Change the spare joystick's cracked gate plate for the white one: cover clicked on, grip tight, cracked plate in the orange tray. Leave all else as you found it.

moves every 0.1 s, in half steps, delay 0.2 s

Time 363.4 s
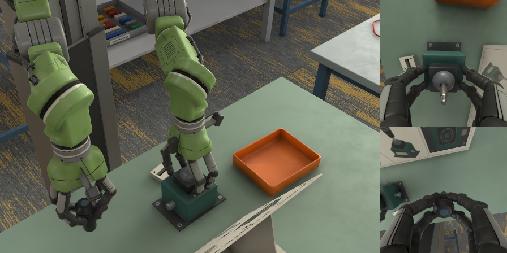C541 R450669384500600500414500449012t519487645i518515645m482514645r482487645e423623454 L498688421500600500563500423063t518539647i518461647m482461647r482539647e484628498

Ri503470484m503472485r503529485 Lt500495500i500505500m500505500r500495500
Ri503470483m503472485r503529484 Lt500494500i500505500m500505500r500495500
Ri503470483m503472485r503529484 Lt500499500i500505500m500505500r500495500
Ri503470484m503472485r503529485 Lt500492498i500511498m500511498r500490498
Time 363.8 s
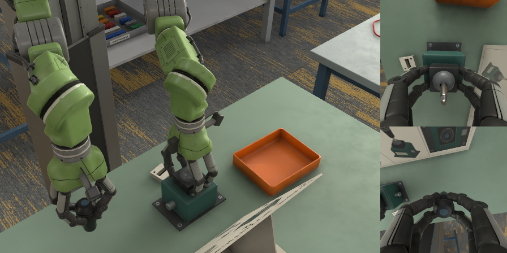C541 R450669384500600500414500449012t519487645i518515645m482514645r482487645e423623454 L498688421500600500563500423052t518533647i518466647m482466647r482534647e484628498

Ri503470484m504473485r504528485 Lt500477493i500531490m500531490r500469490
Ri504470484m504473485r504528485 Lt500464485i500547477m500547477r500453477
Ri504470484m504473485r504528485 Lt500462483i500551473m500551473r500449473
Ri504470484m504473485r504528485 L498488502i500550474m500550474r500450474
Rt497520490i504470484m504473485r504528485 L498474502
Ri504470484m504473485r504528485 L499448504r500451475
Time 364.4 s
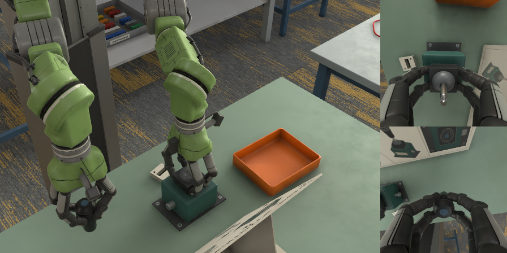C541 R450669384500600500414500449012t519487645i518515645m482514645r482487645e423623454 L498688421500600500563500423047t518531646i518468646m482468646r482531646e484628498

Ri504470484m504473485r504528485 L499424506
Rt498520490i504470484m504472485r504528485 L502408512
Ri504470484m504472485r504528485 L505410527
Ri504470484m504472485r504528485 L508438553
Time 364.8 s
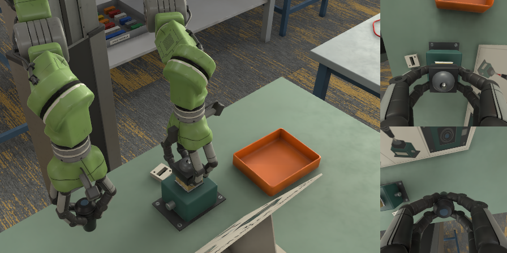C541 R450669384500600500414500449012t518486645i518515645m482514645r482487645e423623454 L498676422500600499563499423047t518531646i518468646m482468646r482531646e484625498

Ri504470484m504472485r504528485 L515478585
Ri504470484m504472485r504528485 L517510609
Ri504470484m504472485r504528485 L519520615
Ri504470484m504472485r504528485 L518526613
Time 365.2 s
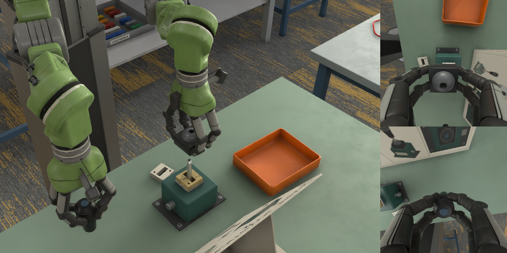C541 R450669384500600500414500449012t519486645i518515645m482514645r482487645e423623454 L499666431500600498563499423047t518531646i518468646m482468646r482531646e484626505

Ri504470484m504472485r504528485e502502498 L518532611e488516594
Ri504470484m504472485r504528485 L517550598
Ri504470484m504472485r504528485 L514572579
Ri504470484m504472485r504528485 L508596553
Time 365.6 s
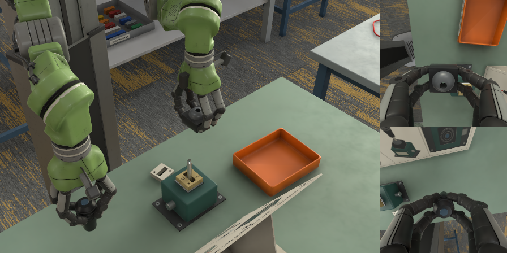C541 R450669384500600500414500449012t519486645i518515645m482514645r482487645e423623454 L503671454500600498563499423047t518531646i518468646m482468646r482531646e482632525

Ri504470484m504472485r504528485 L503604528502500500500
Ri504470484m504472485r504528485 L502600512
Ri504470484m504472485r504528485 L501582504
Ri504470484m504472485r504528485 L498560502
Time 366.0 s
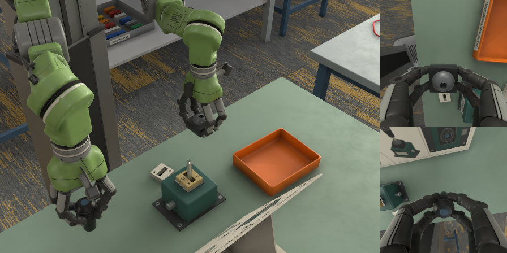C541 R450669384500600500414500449012t519486645i518515645m482514645r482487645e423623454 L506689465500600500563500423047t518531646i518468646m482468646r482531646e480640537

Ri504470484m504472485r504528485 L498542502
Ri504470484m504472485r504528485 L498526502
Ri504470484m504472485r504528485
Ri504470484m504472485r504528485 L498500502
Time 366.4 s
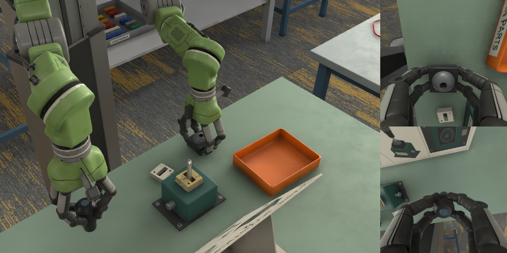C541 R450669384500600500414500449012t519486645i518515645m482514645r482487645e423623454 L506704466500600500563500423047t518531646i518468646m482468646r482531646e479644538

Ri504470484m504472485r504528485
Ri504470484m504472485r504528485
Ri504470484m504472485r504528485 Lt500481494i500529491m500528491r500472491
Ri504470484m504472485r504528485 Lt500501500i500501500m500501500r500499500
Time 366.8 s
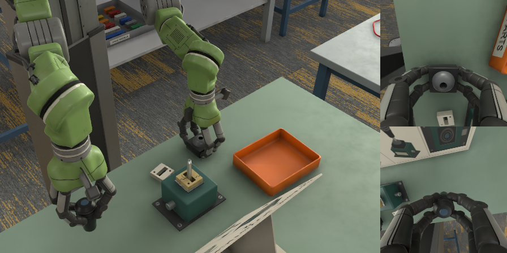C541 R450669384500600500414500449012t519486645i518515645m482514645r482487645e423623454 L505704466500600500563500423047t518531646i518468646m482468646r482531646e479644538

Ri504470484m504472485r504528485 Li500499500m500499500r500501500
Ri504470484m504472485r504528485 Lt500501500i500499500m500499500r500501500
Ri504470484m504472485r504528485 Lt500501500i500499500m500499500r500501500
Ri504470484m504472485r504528485 Lt500502500i500498500m500498500r500502500
Ri504470484m504472485r504528485 Lt500507500i500493500m500493500r500507500
Ri504470484m504472485r504528485 Lt500507500i500493500m500493500r500507500
Ri504470484m504472485r504528485 Li500495500m500495500
Ri504470484m504472485r504528485
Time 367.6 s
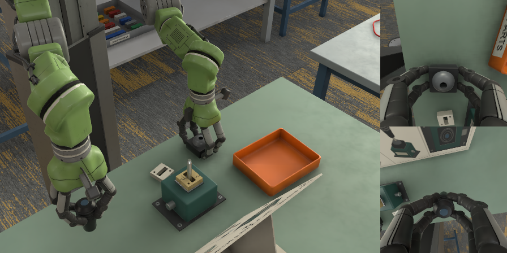C541 R450669384500600500414500449012t519486645i518515645m482514645r482487645e423623454 L506704466500600500563500423057t518536646i518464646m482464646r482536646e479644538

Ri504470484m504472485r504528485 L500486502
Ri504470484m504472485r504528485 L500464502
Ri504470484m504472485r504528485 L500436502
Ri504470484m504472485r504528485 L499410504
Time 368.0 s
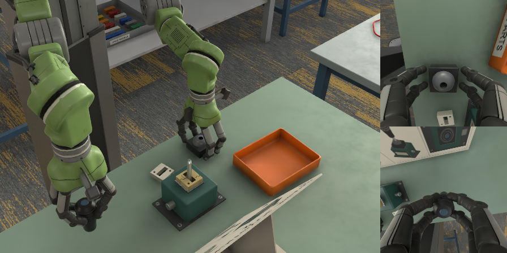C541 R450669384500600500414500449012t519486645i518515645m482514645r482487645e423623454 L506704466500600500563500423066t518541646i518459646m482459646r482541646e479644538

Ri504470484m504472485r504528485 L498396498
Ri504470484m504472485r504528485 L496394491
Ri504470484m504472485r504528485 L494402471
Ri504470484m504472485r504528485 L490418447
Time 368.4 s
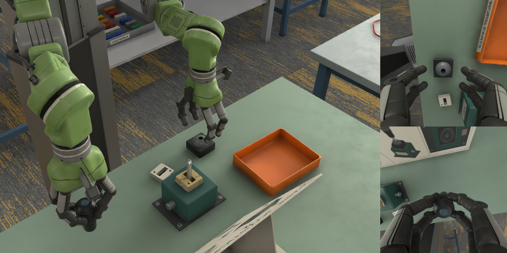C541 R450669384500600500414500449012t519486645i518515645m482514645r482487645e423623454 L506687465500600499563499423066t518541646i518459646m482459646r482541646e480640537

Ri504470484m504472485r504528485 L486438421
Ri504470484m504472485r504528485 L483462405
Ri504470484m504472485r504528485 L482476398
Ri504470484m504472485r504528485e500502500 L479484396e508464409
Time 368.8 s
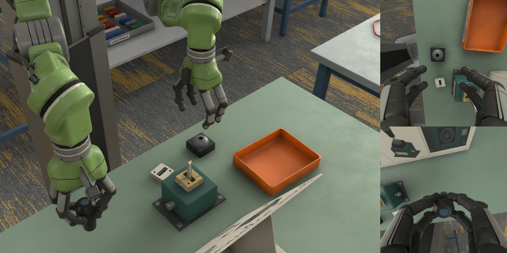C541 R450668384500600500414500449012t519486645i518515645m482514645r482487645e423623454 L504670455500600500563500423066t518541646i518459646m482459646r482541646e482631525

Ri504470484m504472485r504528485e500496500 L480490398
Ri504470484m504472485r505528485 L481502402
Ri504470484m505472485r505528485 L485528422
Ri504470484m505472485r505528485 L491564453
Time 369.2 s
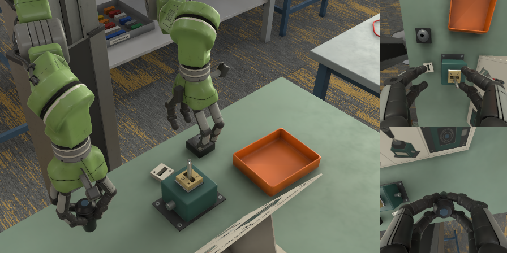C541 R450669384500600500414500449012t519486645i518515645m482514645r482487645e423623454 L500667433500600501563501423067t518541646i518459646m482459646r482541646e484623506

Ri505470484m505472485r505528485 L497584482
Ri505470484m505472485r505528485 L500578498
Ri505470484m505472485r505528485 L499558504
Ri505470484m505472485r505528485 L499542504
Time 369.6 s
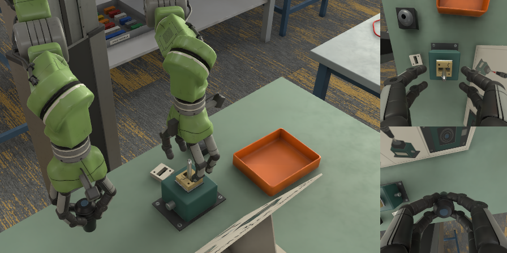C541 R450669384500600500414500449012t519486645i518515645m482514645r482487645e423623455 L498679421500600501563501423067t518541646i518459646m482459646r482541646e484625497

Ri505470484m505472485r505528485 L499526504
Ri505470484m505472485r505528485
Ri505470484m505472485r505528485
Ri505470484m505472485r505528485
